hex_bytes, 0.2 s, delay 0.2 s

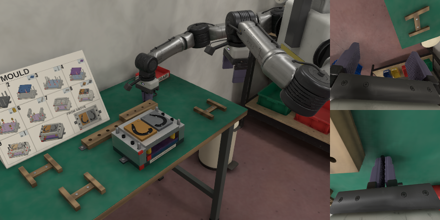R -74 729 1169, 0 100 -1, -77 1 64, 6. L 238 485 954, 0 100 0, -16 0 99, 94. Base. Camera 754, 0 56 83, 100 -1 0

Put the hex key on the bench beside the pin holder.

7FE7FD81A800800800FFF800800800800800800000800800800
